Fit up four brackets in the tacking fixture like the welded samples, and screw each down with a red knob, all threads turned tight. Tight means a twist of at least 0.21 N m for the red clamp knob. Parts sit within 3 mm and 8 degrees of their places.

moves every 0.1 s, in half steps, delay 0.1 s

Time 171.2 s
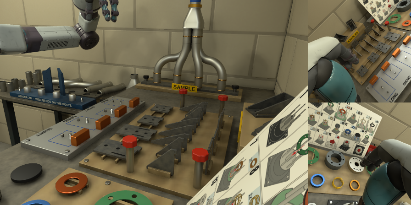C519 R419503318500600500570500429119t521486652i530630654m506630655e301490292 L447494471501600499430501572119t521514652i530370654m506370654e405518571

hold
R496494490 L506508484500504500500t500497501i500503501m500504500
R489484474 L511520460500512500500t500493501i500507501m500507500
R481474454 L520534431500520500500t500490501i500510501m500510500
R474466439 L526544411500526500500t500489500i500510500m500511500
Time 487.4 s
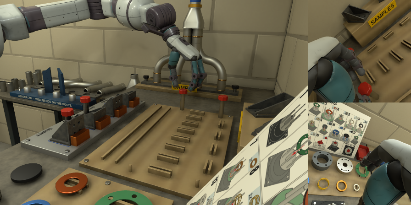C519 R412494305501600500570499429119t521486652i530630654m506630655e295485280 L526549442501600500416500555044t522474654i534410655m509410655e431481545

R448500465500510500500 L492498428499510498500 B503497524
R447500467500510500500 L493500428500510500500 B503497524
R446500467500510500500 L494498426498510501500 B504498525
R447500468501510502500 L495500426498510501500 B504498525
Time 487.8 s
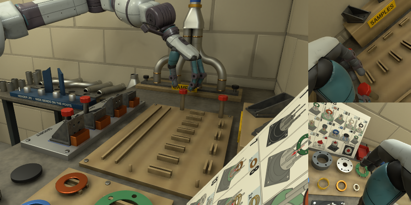C519 R412494304501600500570499429119t521486652i530630654m506630655e297486276 L526549442501600501416500555044t522474654i534410655m509410655e430473542

R448502467501510502500e449498492 L495502429500510500500 B504498525
R449500468499510503500 L494502429500510500500 B504497524
R449498470498510501500 L493498432499508498500 B504497523
R452500472500508500500 L492498435499508498500 B503498522
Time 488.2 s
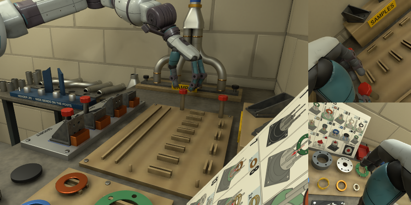C519 R412494304500600499570500429119t521486652i530630654m506630655e300487273 L526549442500600500416500555044t522474654i534410655m509410655e430468540

R457502472500508500500 L495500441500508500500 B503498520
R461500476500508500500 L496502447498508501500 B503498519
R465500479500506500500 L498500451498506501500 B503498517
R469500479501506502500 L496500457500506500500 B502499515
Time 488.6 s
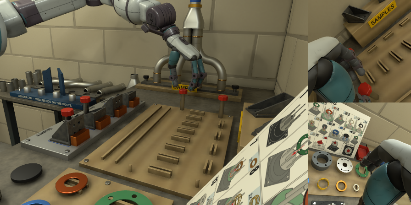C519 R412494305501600499570499429119t521486652i530630654m506630655e302488271 L526549443501600500416501555044t522474654i534410655m509410655e429465538

R473498484 L497498464 B502499512
R481498488500504500500 L497500472500504500500 B502499510
R485500491 L497500480 B501499507
R492502494 L499500488500502500500 B500499504
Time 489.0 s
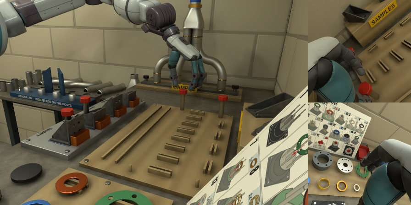C519 R412494305501600500570499429119t521486652i530630654m506630655e304489269 L526549443501600500416500555044t522474654i534410655m509410655e428464537

R495500497
hold
hold
hold
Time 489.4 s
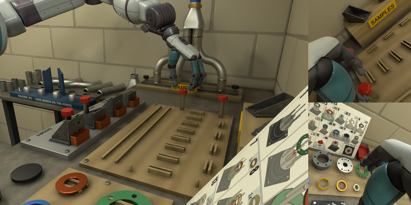C519 R412494304500600500570499429119t521486652i530630654m506630655e304490269 L526549442501600500416500555044t522474654i534410655m509410655e428463537

hold
hold
hold
L500510500t499497500i500503500m500502500
L500522500t499494500i500506500m500505500
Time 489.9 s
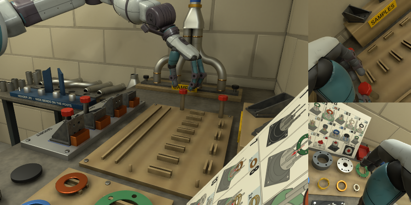C519 R412494305500600500570499429119t521486652i530630654m506630655e304490269 L526549443501600500416501555043t522474654i534410655m509410655e428463537

L500528500m500505500
L500524498t500495500i500506500m500505500
L500514498t500495500i500506500m500505500
Lt500495500i500506500m500505500
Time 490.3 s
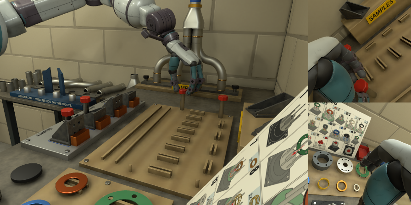C519 R412494305500600500570499429119t521486652i530630654m506630655e304490269 L526554442501600500416500555031t521467654i534417655m509416655e429465537

Lt500495500i500506500m500505500
Lt500495500i500506500m500505500
Lt500500499i499501500m500505500
Lt501494498i499504499m500502499
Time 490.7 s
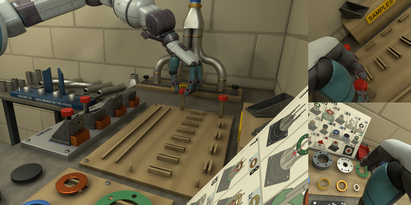C519 R412494305500600500570499429119t521486652i530630654m506630655e304490269 L526554442501600500416500555022t521465654i534422655m509421655e429465537

Lt502483495i499508497m500505497
Lt502475493i498511496m499508496
Lt502477493i498511496
L500496500m499509496
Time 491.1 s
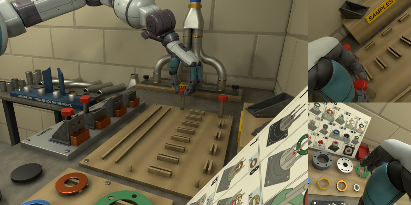C519 R412494305500600500570499429119t521486652i530630654m506630655e304490269 L526554442501600500416500555020t521462653i534423655m509422654e429465537

L500484500i498512496
L500468500
L500456500
L500454500
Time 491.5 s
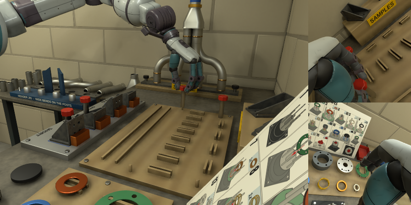C519 R412494305500600500570499429119t521486652i530630654m506630655e304490269 L526550442501600500416501555020t521462653i534423655m508422654e429464537

L500470500t502476492i498513496m500510496
Li498514496
L500500500
hold
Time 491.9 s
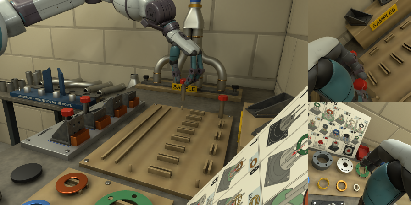C519 R412494305500600500570499429119t521486652i530630654m506630655e304490269 L526545442501600500416500555019t521462653i534423655m509422654e427462538

hold
hold
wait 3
L474488496500488500500
L444478488500476500500
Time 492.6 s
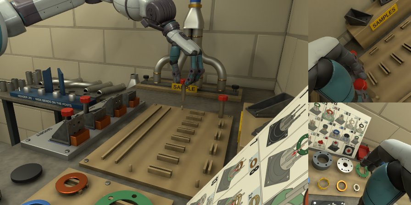C519 R412494305500600500570499429119t521486652i530630654m506630655e304490269 L526545442501600500416500555019t521462653i534423655m509422654e427462538

L415466479500464498500
L398462474500456500500
L391462472500452500500
L391464474502450500500
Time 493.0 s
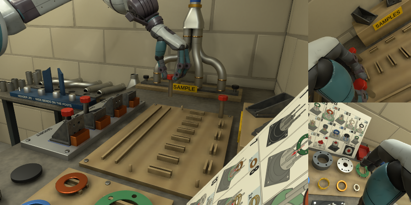C519 R412494305500600500570500429119t521486652i530630654m506630655e304490269 L511540439501600499406501534019t521462653i534423655m509422654e421451538

L393466473502450501500
L393466473502452501500e481452470
L391466472500452502500e494474473
L391474474500452502500e508492473
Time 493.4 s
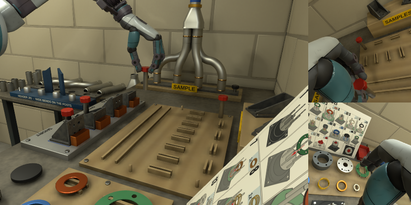C519 R412494304500600500571500429119t521486652i530630654m506630655e304490269 L489533434501600499400501500019t521462653i534423655m509422654e415438533

L398498474503454503500e522502464
L409528478503458503500e537516457
L436562482503472503500e552542466
L465580490502484501500e551546472
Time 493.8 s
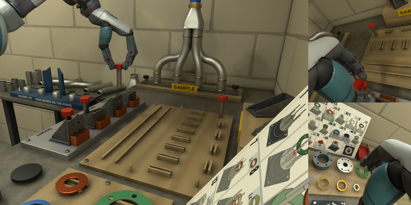C519 R412494305500600500570499429119t521486652i530630654m506630655e304490269 L468532429502600499405501468019t521462653i534423655m509422654e418438527

L487578497e540538476
L496556499500498502500
L498528500
L498510500
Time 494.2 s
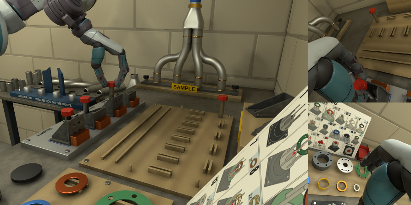C519 R412494305500600500571499429119t521486652i530630654m506630655e304490269 L464547427501600500408501461019t520462653i534423655m509422654e426446522

hold
hold
L500504500
L500508500
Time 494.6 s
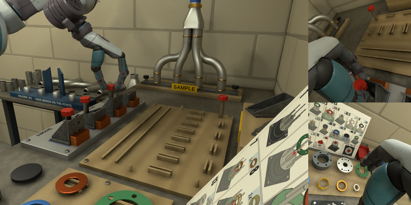C519 R412494305500600500570499429119t521486652i530630654m506630655e304490269 L464547427501600500408500462019t520462653i534423655m509422654e426446522

L500512500
L500512500
L500512500
L498514500500506500500
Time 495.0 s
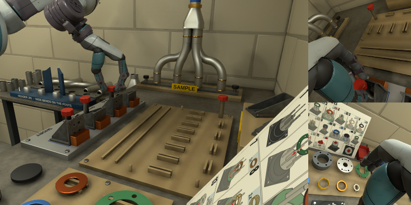C519 R412494305500600500570499429119t521486652i530630654m506630655e304490269 L464549427501600500408501462019t520462653i534423655m509422654e427447521

L500516502500542502500
L500516502500582502500
L499514506499602502500
L497514507498602500500
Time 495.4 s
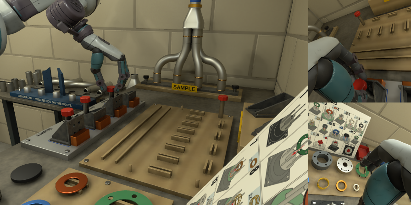C519 R412494304501600500570500429119t521486652i530630654m506630655e304490269 L464549427501600500401501488019t520462653i534423655m509422654e425450530

L499516504498594500500e464554601
L500516502498586500500
L500514502499578502500
L501516504499570502500
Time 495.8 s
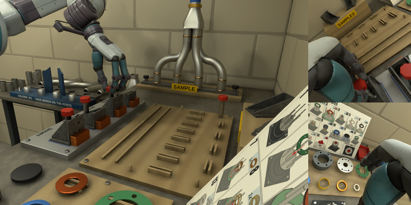C519 R412494305501600500571499429119t521486652i530630654m506630655e304490269 L463549427502600500418501557019t520462653i534424655m509422654e417461552

L503516503499564502500
L502508501499562502500
L500504500498560500500e507544515
L500504500498562500500e517574519
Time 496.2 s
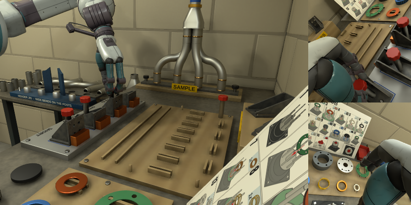C519 R412494305500600500571499429119t521486652i530630654m506630655e304490269 L463550428501600500447501585019t520462653i534424655m509422654e415465555

L502504501500562500500e523578511
L502504501500564502500
L502504500500568502500
L502504500500574502500
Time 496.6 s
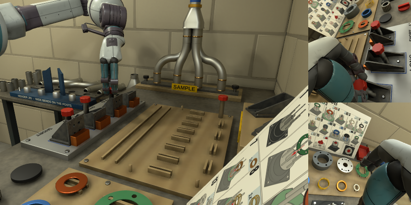C519 R412494305500600499570499429119t521486652i530630654m506630655e304490269 L464550428501600500487501599019t520462653i534424655m509422654e419477557

L502504500500580500500
L502504500500588500500
L502504500500598502500
L502504500502606501500
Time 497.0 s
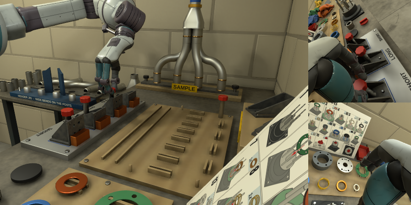C519 R412494305500600499570499429119t521486652i530630654m506630655e304490269 L464550428502600499540500591019t520462653i534424655m509422654e427480549

L501504498502610501500
L501504498502612500500
L501504498502612500500
L501504498502612500500
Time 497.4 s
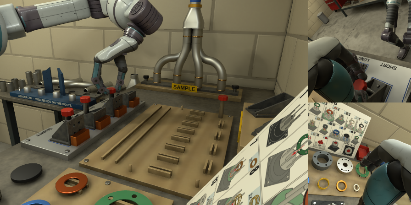C519 R412494305500600499570499429119t521486652i530630654m506630655e304490269 L464551428501600498592500539019t520462653i534424655m509422654e438480531

L501504498502610500500
L501504498502610500500
L500504498504612499500
L500504498503612497500
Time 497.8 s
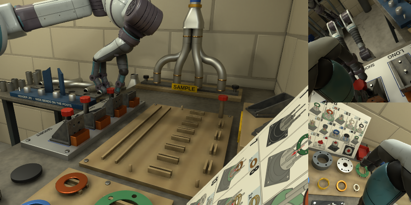C519 R412494305500600500570499429119t521486652i530630654m506630655e304490269 L464551428500600498593499464019t520462653i534424655m509422654e444478514

L500504498501608498500
L500504498502576500500
L500504498502536500500
hold
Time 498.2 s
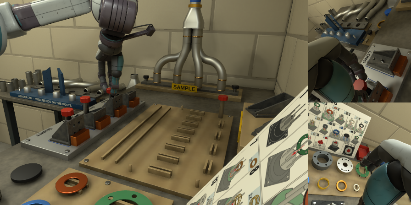C519 R412494304500600500570499429119t521486652i530630654m506630655e304490269 L464551428500600499549499413019t521462653i534424655m509422654e445475506

hold
L498498500t503478494i498510497m500509497
L498492500500498500500t501491498i499504499m500504499
L498486500500484500500t499500500i500500499m500500499
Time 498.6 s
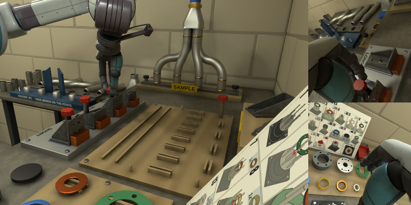C519 R412494305500600500570499429119t521486652i530630654m506630655e304490269 L464551428500600500545500411020t521463653i534423655m509422654e445474505

L498482500500466500500t500501500i500499500m500499500
L498482500498436500500
L500492502498410500500t500500499i500499500m500499500
L500500502498394500500t500502500i500498500m500498500
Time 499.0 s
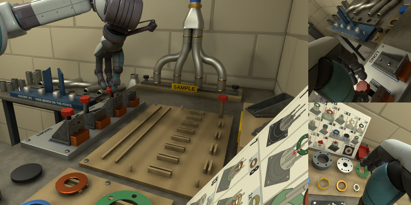C519 R412494304500600500570499429119t521486652i530630654m506630655e304490269 L464548428501600499571499430023t520464653i534422655m509421654e444473506

L502504501500390502500t500505500i500493500m500494500
L500502502499390502500t501506500i499492500m500493500
L500500502498392500500m500495500e477520585
L500498502498392500500
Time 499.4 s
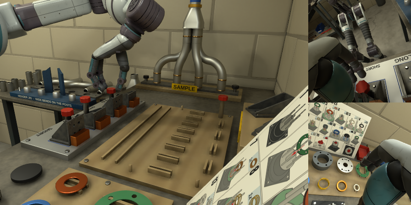C519 R412494304500600500571500429119t521486652i530630654m506630655e304490269 L464548428501600500600499498034t521469653i534415655m509414654e442475517

L500500502498390500500
L500500502496390501500
L498500500496392501500
L498500500496396499500
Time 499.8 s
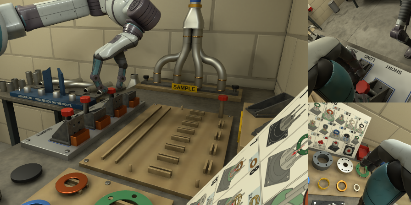C519 R412494305500600500571500429119t521486652i530630654m506630655e304490269 L464548428501600501573499568037t521470653i533413655m509413654e434477536

L498500500498400499500
L498500500498408499500
L498500500498418499500
L500500500498424499500
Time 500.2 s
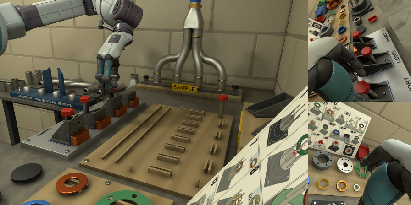C519 R412494305500600500571499429119t521486652i530630654m506630655e304490269 L464548428500600501514499599037t521471653i533413655m509413654e424476551

L500500500498432499500
L498500499498438499500
L498500499500440498500e475442498
L500500500500442498500e476428485
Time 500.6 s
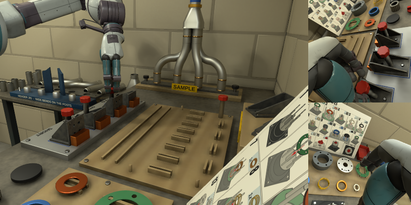C519 R412494305500600500570500429119t521486652i530630654m506630655e304490269 L464548428500600499467500594037t521471653i533413655m509413654e417469556

L500500500500442498500e482434477
L498500500501442498500e495472489
L498500500501442498500e511512495
L500502500501436498500e527538494
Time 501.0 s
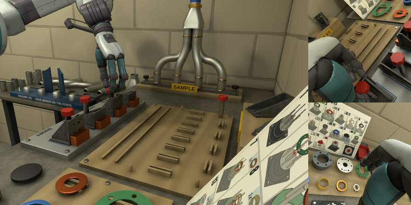C519 R412494304500600500570499429119t521486652i530630654m506630655e304490269 L464548428500600499432500573037t521471653i533413655m509413654e414459553

L502502500502424500500e543548480
L502502500502412500500e549522454
L500500498501404498500
L497498497501400498500
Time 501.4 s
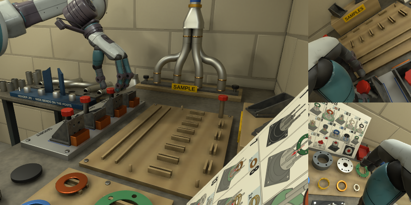C519 R412494305500600499570499429119t521486652i530630654m506630655e304490269 L464548428499600499404500527037t521471653i533413655m509413654e421466550

L497498497502396500500e543440375
L500500498504400499500
L500502500504434499500
L500502500504472501500
